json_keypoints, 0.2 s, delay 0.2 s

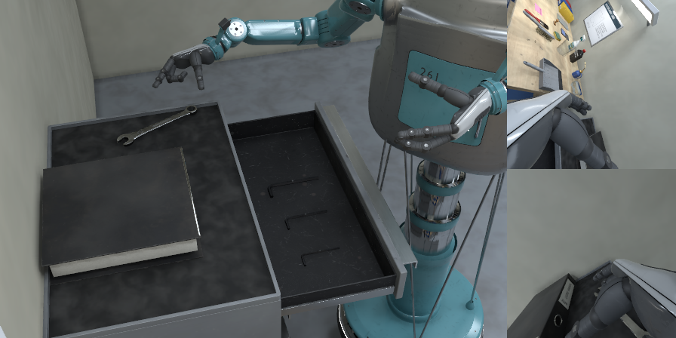R 310 -611 1088, 88 38 -28, 38 -92 -5, 72, tips 15 -12 123, 16 106 124, 6 44 74. L 444 23 1340, 32 -94 11, -87 -24 44, 96, tips 15 12 123, 21 -106 124, 4 -106 125. Camera 1339 297 2011, -62 -42 -67, -54 84 -3
{"right": {"points": [204.0, -656.2, 1121.2, 292.6, -568.4, 1090.2, 327.4, -653.2, 1085.4], "thumb": [15.1, -12.3, 123.0], "index": [15.6, 105.5, 123.8], "middle": [6.1, 43.5, 74.0]}, "left": {"points": [406.0, 135.8, 1326.9, 393.9, 8.6, 1364.9, 494.3, 36.8, 1314.2], "thumb": [15.1, 11.9, 123.1], "index": [21.2, -105.6, 124.3], "middle": [4.1, -106.1, 125.3]}}

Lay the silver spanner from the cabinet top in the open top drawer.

{"right": {"points": [216.6, -659.0, 1118.2, 306.9, -578.0, 1080.4, 335.6, -656.6, 1073.6], "thumb": [15.1, -5.3, 124.0], "index": [15.6, 98.5, 124.8], "middle": [6.1, 43.5, 73.9]}, "left": {"points": [406.0, 135.7, 1326.9, 393.9, 8.6, 1365.0, 494.3, 36.7, 1314.3]}}
